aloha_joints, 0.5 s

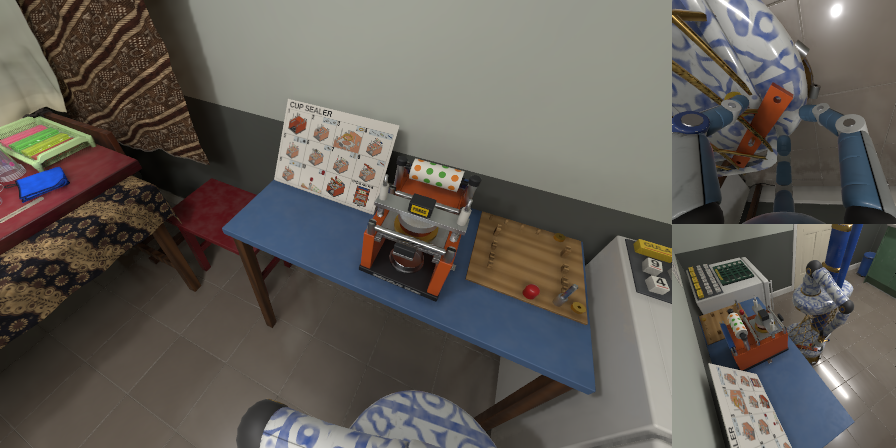R joints -90 106 -6 94 -27 -14 80, 97 207 320, -1 -12 -99, 80 60 -8, 56, tips 0 -52 147, 24 14 147, -24 14 146. Torso joints 453. Base. Camera 16 176 1478, 66 21 -72, 31 -95 0
[-1.571, 1.855, -0.107, 1.634, -0.464, -0.251, 1.396, 0.39, 0.000, -0.052, 0.147, 0.024, 0.014, 0.147, -0.024, 0.014, 0.146, 0.453, 0.000, 0.000, 0.000]

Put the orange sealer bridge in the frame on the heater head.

[-1.624, 1.924, -0.146, 1.615, -0.399, -0.386, 1.393, 0.38, 0.000, -0.052, 0.147, 0.023, 0.013, 0.147, -0.023, 0.013, 0.146, 0.454, 0.000, 0.000, 0.000]
